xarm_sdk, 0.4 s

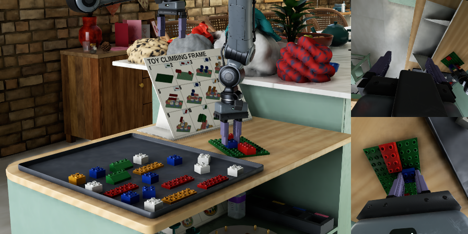R 350 -315 34, 0 0 -100, -88 48 0, 30. L 546 118 326, 0 0 -100, 0 -100 0, 94. Base. Camera -1076 -1389 540, 72 66 -24, 68 -74 0
right.set_servo_cartesian([350.3, -314.8, 34.1, 179.9, -0.4, -118.5])
right.set_gripper_position(276)
left.set_servo_cartesian([545.8, 117.8, 325.8, -180.0, 0.0, 0.0])
left.set_gripper_position(850)
base.move(0.0, 0.0, 0.0)

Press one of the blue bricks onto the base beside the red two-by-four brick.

right.set_servo_cartesian([349.1, -314.9, 25.4, 180.0, -0.4, -118.5])
right.set_gripper_position(185)
left.set_servo_cartesian([545.9, 117.9, 325.8, -180.0, 0.0, 0.0])
base.move(0.0, -0.1, 0.0)
